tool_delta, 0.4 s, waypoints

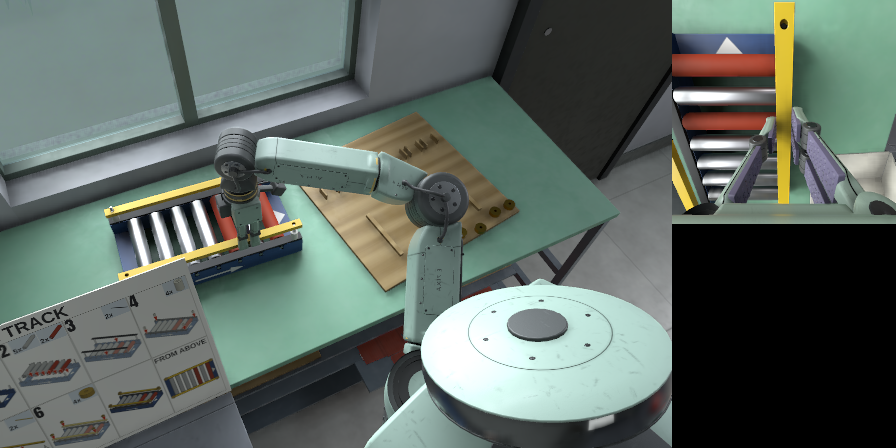R -133 973 657, 0 100 -1, 39 0 -92, 17. Base. Camera 1083, 4 81 58, 100 -5 0

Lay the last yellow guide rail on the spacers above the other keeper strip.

R501499506500500500491 B501500500
